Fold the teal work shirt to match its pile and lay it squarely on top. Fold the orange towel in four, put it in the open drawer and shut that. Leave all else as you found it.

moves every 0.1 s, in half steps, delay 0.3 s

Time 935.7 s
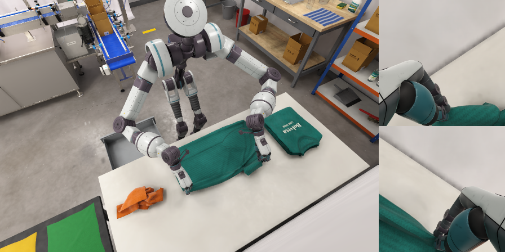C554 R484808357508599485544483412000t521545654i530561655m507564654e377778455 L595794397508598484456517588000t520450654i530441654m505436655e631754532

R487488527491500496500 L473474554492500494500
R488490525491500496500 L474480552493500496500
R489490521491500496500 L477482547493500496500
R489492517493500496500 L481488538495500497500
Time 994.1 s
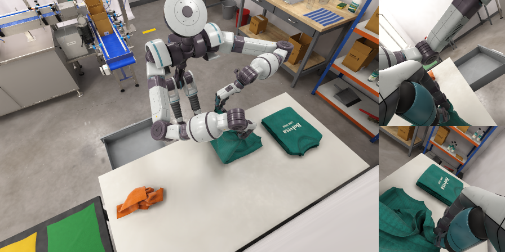C554 R565747410491600495589510545000t523549654i531567655m511564656e451744417 L537747466481598490587521544000t521452654i530435655m507439653e648718558

R541554521496500504500 L541552521495500511500
R541552521 L541556521495500511500
R541554521498500504500 L541558521495500511500e496504567
R539556520497500505500 L541556521495500511500
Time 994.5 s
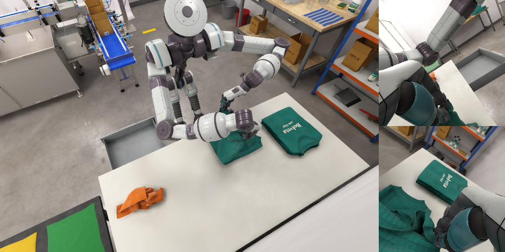C554 R573757414487599493588515545000t523549654i531567655m511564656e459746419 L546756470474596487585530543000t521452654i530435655m507439653e649723575

R541552521497500505500 L541552521496500509500
R541550521497500505500 L543552521496500509500
R541546521496500504500 L543548521496500509500
R541544521496500504500 L542546523496500509500
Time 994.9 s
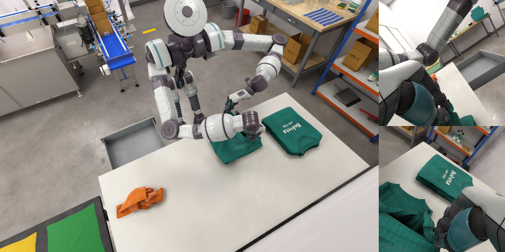C554 R583769418483598492588519544000t523549654i531567655m511564656e467750423 L555769475466592483583539541000t521452654i530435655m507439653e648724592

R543540521e536502513 L542542523496500507500
R544540520498500504500 L542542523496500507500
R543540521498500504500 L543542521496500507500
R543542521498500504500 L543544521496500507500
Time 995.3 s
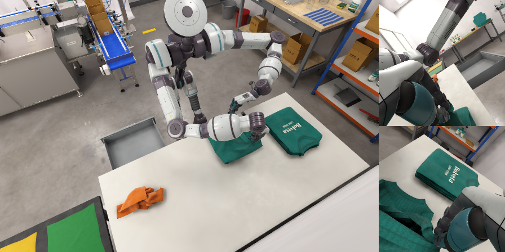C554 R590777422480597490587523544000t523549654i531567655m511564656e473751425 L562777478460590480580545540000t521452654i530435655m507439653e646725599

R543542521496500504500 L543544521496500507500
R541540521496500504500 L543544521496500507500
R541540521496500503500 L541544521496502507500
R539542520498500504500 L541544521496500507500
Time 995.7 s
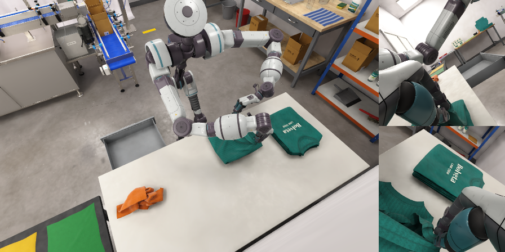C554 R599785426477597489586526543000t523549654i531567655m511564656e481752429 L571786483456587477577550539000t521452654i530435655m507439653e645724605

R539544520498500504500 L539546520496500507500
R538544521496500503500 L539548520497500505500
R537546521e530494515 L538548519e500506500
R533544519e526482506 L535548515e499504497
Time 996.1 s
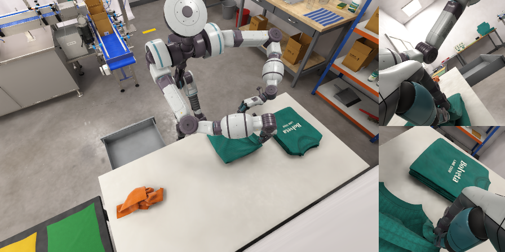C554 R607794430474596487585529543000t523549654i531567656m511564656e490753434 L579795487451583475575555537000t521452654i530435655m507439653e644725609

R530542517e521478502 L531546513
R524540514e521482502 L528542512
R519534512e515486501 L521534511
R516522508e513488502 L516526508
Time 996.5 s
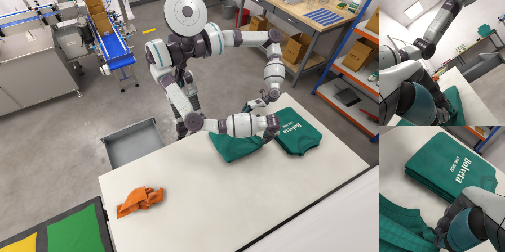C554 R615804435473595486585531542000t523549654i531567656m511564656e498750438 L587805490449582474574557536000t521452654i530435655m507439653e643727609

R509512504 L509514504
hold
hold
hold
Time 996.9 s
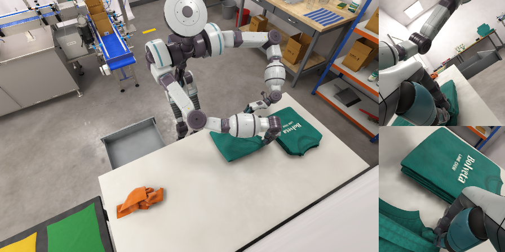C554 R618809436473595486585531542000t523549654i531567656m511564656e500748438 L590811492449582474574557536000t521452654i530435655m507439653e643728609

hold
hold
hold
hold
hold
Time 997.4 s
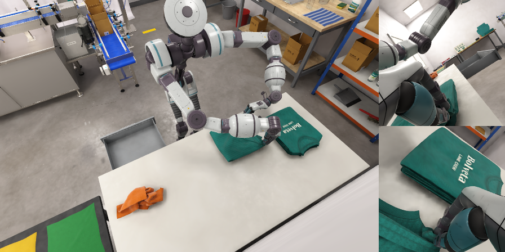C554 R618809436473595486585530542000t523549654i531567656m511564656e500748438 L591811492449582474574557537000t521452654i530435655m507439653e643728609

L500500500499500502500
hold
hold
hold
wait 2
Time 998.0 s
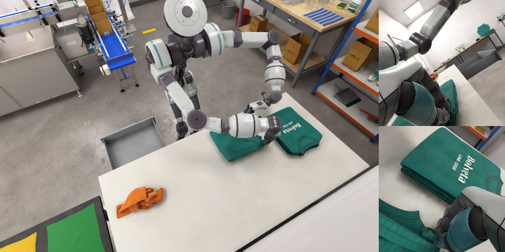C554 R618809436473595486585530542000t523549654i531567656m511564656e500748438 L591811492449582474573558536000t521452654i530435655m507439653e643728609

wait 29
R502500501502500501500t503537483i498475488m496486492 Lt504464484i498524489m500509495
Rt501523490i498487494m495494495e504486496 Lt503478491i499513494m500500498
R502500501t499499497i499504498m496508498 L502500501t501500498i499492500m499487501
Rt499486499i500517501m498514500e500480491 L504500502t500512499i499486499m500486500
R502500501t500483500i501515499m499517500e504480493 L503500504t500516500i499484499m500482501
R502498501t500484501m499514501e504478493 L503498504m500488501
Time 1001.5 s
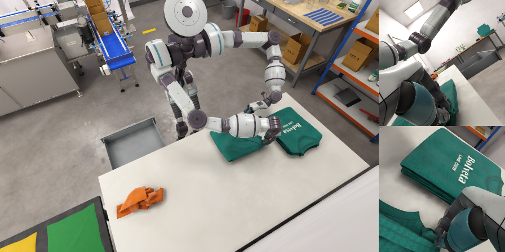C554 R618809437473595486585531543000t521550653i529568655m507564654e501746437 L591811492449582474573558536000t521451653i530433655m506436653e643728609

R503500504t500494501i500502499m500507500e504482496 L501498503502500501500t500506501i500495500m500493501
Rm500502500e504482493 L502498501m500499501
Rt500501500 L502500501i500501500
R500502500502500501500i500499500e504486496 Lt500499500
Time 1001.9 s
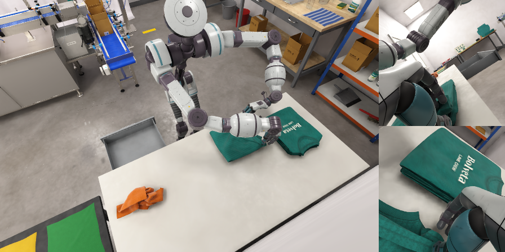C554 R619810437472595486585531543028t521534653i530583654m506581654e501744436 L591811493449582474573558536027t521466653i530418654m506419654e643728609

Rt500501500
hold
R499502502500500500500
hold
